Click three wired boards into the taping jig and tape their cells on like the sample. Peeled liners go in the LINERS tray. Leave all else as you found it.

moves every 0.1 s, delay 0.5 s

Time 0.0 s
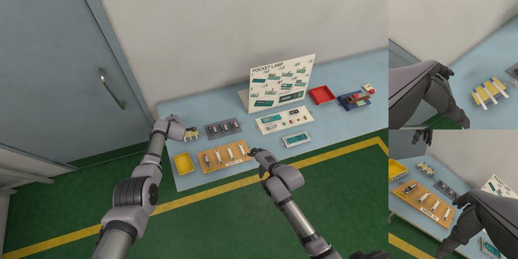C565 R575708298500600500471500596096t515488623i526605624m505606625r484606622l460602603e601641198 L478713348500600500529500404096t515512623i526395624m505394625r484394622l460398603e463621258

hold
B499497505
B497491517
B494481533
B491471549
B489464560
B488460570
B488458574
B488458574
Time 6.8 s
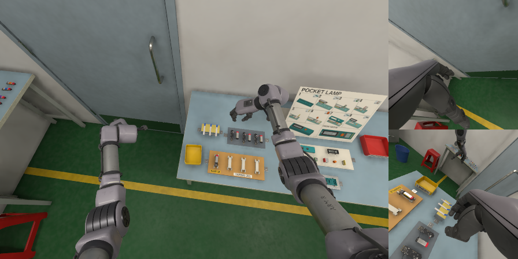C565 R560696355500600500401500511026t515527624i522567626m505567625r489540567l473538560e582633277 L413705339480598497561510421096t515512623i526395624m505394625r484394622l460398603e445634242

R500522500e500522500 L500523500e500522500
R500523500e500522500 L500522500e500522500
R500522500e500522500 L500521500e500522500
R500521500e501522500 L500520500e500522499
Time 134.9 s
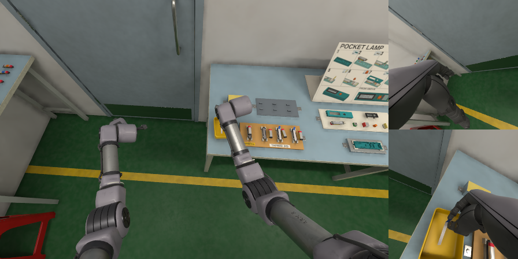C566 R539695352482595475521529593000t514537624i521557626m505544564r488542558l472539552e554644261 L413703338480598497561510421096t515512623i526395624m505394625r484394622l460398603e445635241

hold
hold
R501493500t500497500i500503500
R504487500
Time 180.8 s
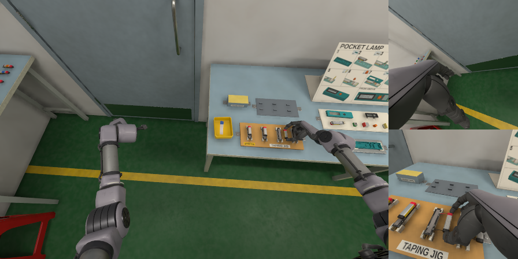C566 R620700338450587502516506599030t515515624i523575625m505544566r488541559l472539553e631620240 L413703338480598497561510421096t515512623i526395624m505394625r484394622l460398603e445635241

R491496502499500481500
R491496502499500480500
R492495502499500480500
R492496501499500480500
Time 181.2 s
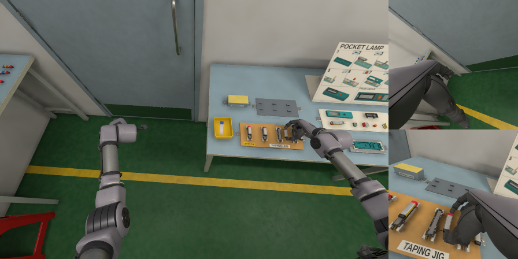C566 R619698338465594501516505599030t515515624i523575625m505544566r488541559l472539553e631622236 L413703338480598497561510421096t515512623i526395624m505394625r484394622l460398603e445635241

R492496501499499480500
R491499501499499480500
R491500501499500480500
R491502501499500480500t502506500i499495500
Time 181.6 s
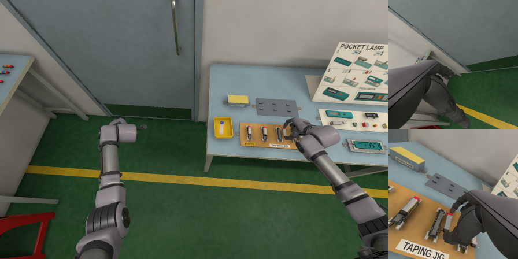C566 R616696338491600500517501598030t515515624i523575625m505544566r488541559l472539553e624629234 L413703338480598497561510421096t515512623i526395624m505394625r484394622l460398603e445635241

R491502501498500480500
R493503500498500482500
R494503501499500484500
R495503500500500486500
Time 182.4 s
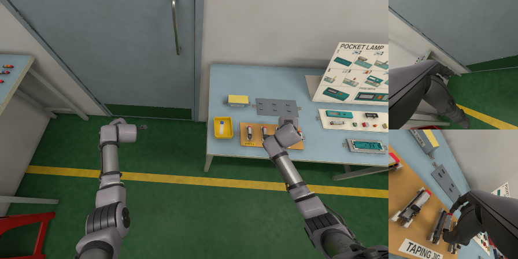C566 R612695339544590497516495599030t515515625i523576626m505544566r488541559l472539553e598646236 L413703338480598497561510421096t515512623i526395624m505394625r484394622l460398603e445635241

R496503500499500488500
R496503500500500489500
R496503500500500489500
R496503500499499488500
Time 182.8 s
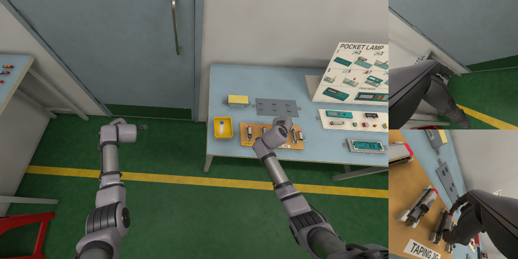C566 R610695339560580497515493599030t515515625i523576626m505544566r488541559l472539553e589649237 L413703338480598497561510421096t515512623i526395624m505394625r484394622l460398603e445635241

R497503500499500488500t500506499i500494499
R497504500499500489500
R497504500500500490500t500505499i500495499
R498503500500500491500t501504500i500496500
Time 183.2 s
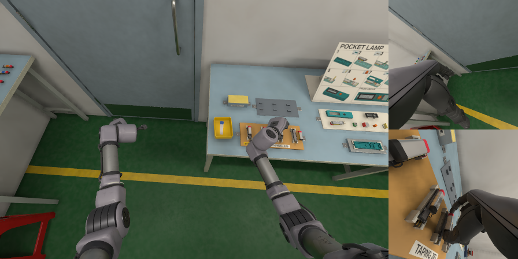C566 R609696339573568496514491599030t515515625i523576626m505544566r488541559l472539553e582651238 L413703338480598497561510421096t515512623i526395624m505394625r484394622l460398603e445635241

R499502500500500494500i500497500m500500501
Ri499496500r500500501l500499501
R500501500500500499500t501503500i500496500
Rt501503499i500496499m500500501
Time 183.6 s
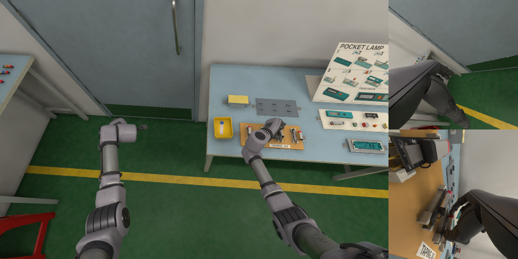C566 R608696339583555496512490599023t515519624i523571625m505544566r488541559l472539553e578651240 L413703338480598497561510421096t515512623i526395624m505394625r484394622l460398603e445635241

Rt501504499i500495499
hold
Rt501502500
Rt500498501i500501500m500500502r500499502l500500501
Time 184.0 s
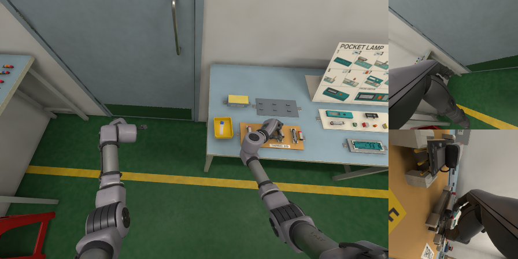C566 R607697339588547496511489599020t514522624i522569625m505544567r488541559l473539554e576651241 L413703338480598497561510421096t515512623i526395624m505394625r484394622l460398603e445635241

Rt500490501i501509501m500500505r500499504l500499504
Rt500485501i501515501m500500506r500499505l500499505
Rt501485500i502515500r500499504
R500500499t502487500i501508500
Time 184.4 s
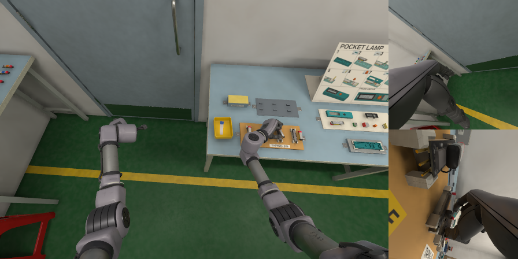C566 R607697339588547496511489599016t515525623i522568625m505544568r488541560l473538554e575651242 L413703338480598497561510421096t515512623i526395624m505394625r484394622l460398603e445635241

Rt502490500r500500501
Rt503492500
hold
R500500499500500503500
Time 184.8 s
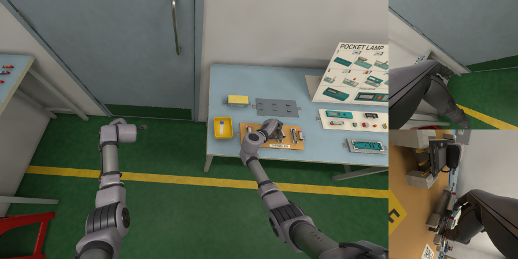C566 R607697339588547496511489599025t514519624i523575626m505543572r489540564l473538558e575651242 L413703338480598497561510421096t515512623i526395624m505394625r484394622l460398603e445635241

R501500499500500505500
R502499499501500509500t502497500
R502499499501500512500t502499500
R503498499501500515500
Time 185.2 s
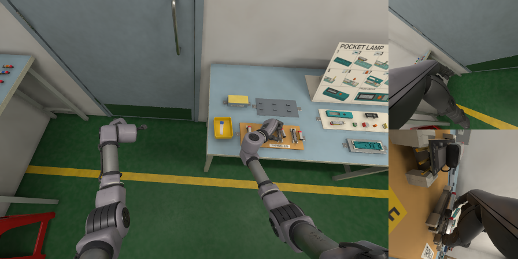C566 R607697339588547496511489599040t514508624i524584626m505544574r489540566l473538559e576651241 L413703338480598497561510421096t515512623i526395624m505394625r484394622l460398603e445635241

R504498499501500517500t502501500
R504497500501500518500
R504497500501500518500t501502501
R504497500502500518500t501503501
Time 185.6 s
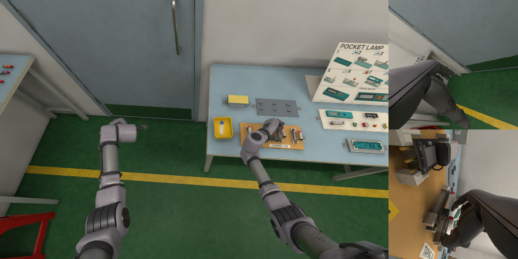C566 R607697339585553496511490599042t515506624i524584626m505544574r489540566l473538559e577651240 L413703338480598497561510421096t515512623i526395624m505394625r484394622l460398603e445635241

R504498499502500518500
R504498499501500519500t501503500
R504498500501500519500t500503500
R504498500501500519500t500503500
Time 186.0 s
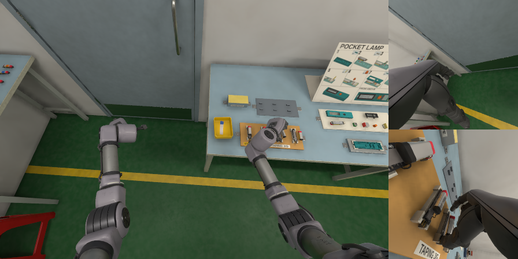C566 R608697339570571496513492599042t516506624i524584626m505544574r489540566l473538559e583651238 L413703338480598497561510421096t515512623i526395624m505394625r484394622l460398603e445635241

R504498500501500519500
R504498500501500518500
R504498499501501518500t499500500
R504499499501501518500
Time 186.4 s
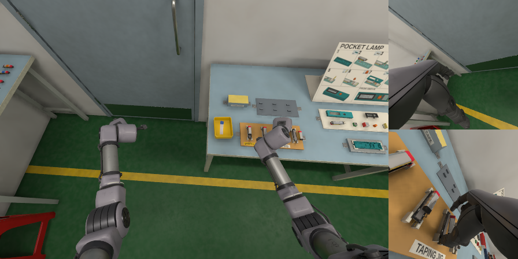C566 R609696339549587498515494599041t516508625i524583626m505544574r489540566l473538559e593648236 L413703338480598497561510421096t515512623i526395624m505394625r484394622l460398603e445635241

R504499499501500517500
R504499500501500515500
R503499500501500513500
R502500500501500509500
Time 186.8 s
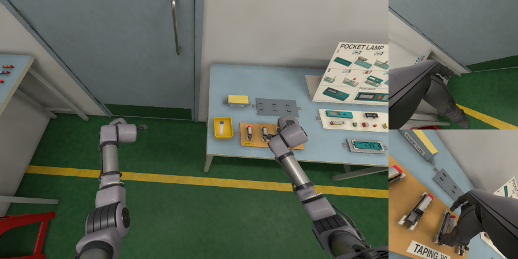C566 R610696339525597499516497599038t516510625i524584626m505544574r489540566l473538559e605643235 L413703338480598497561510421096t515512623i526395624m505394625r484394622l460398603e445635241

R502500499500500506500
R501500499500500503500
hold
hold
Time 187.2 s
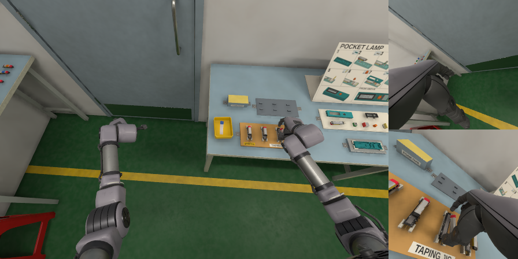C566 R610695338502600500517500599038t515510625i524584626m505544574r489540566l473538559e617636234 L413703338480598497561510421096t515512623i526395624m505394625r484394622l460398603e445635241

hold
hold
R501500501500498500500
R503500501500495500500
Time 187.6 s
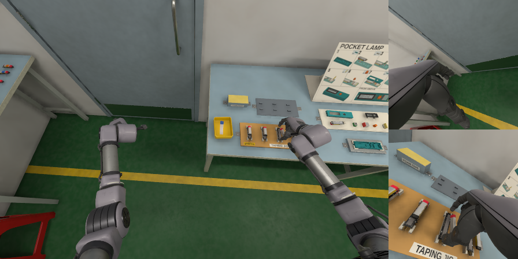C566 R611695338492600500517501599038t515510625i524584626m505544574r489540566l473538559e621632234 L413703338480598497561510421096t515512623i526395624m505394625r484394622l460398603e445635241

R504499501500492500500
R505499500500491501500
R505499501500491501500
R505499501499491501500
R505498501500491501500
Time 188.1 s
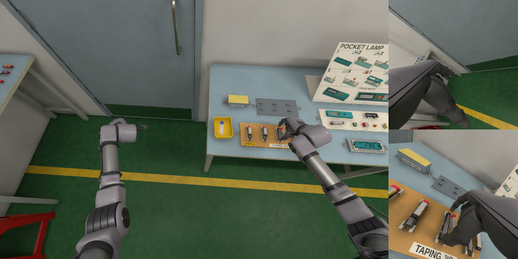C566 R611695338492600500515501599038t515510625i524583626m505544574r489540566l473538559e621632234 L413703338480598497561510421096t515512623i526395624m505394625r484394622l460398603e445635241

R505499501500491500500
R504503500500494500500
R501506500500497500500
R499506500500499501500
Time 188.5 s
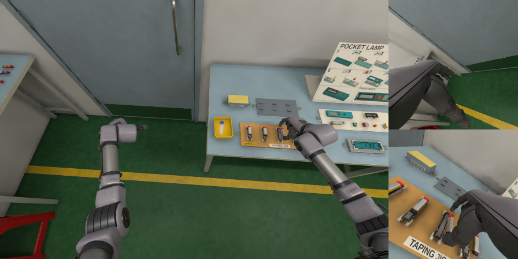C566 R613695339491600499503501600038t515510625i524584626m505544574r489540566l473538559e625629235 L413703338480598497561510421096t515512623i526395624m505394625r484394622l460398603e445635241

hold
hold
Rt500499500i500499500
Rt500502500i500496500
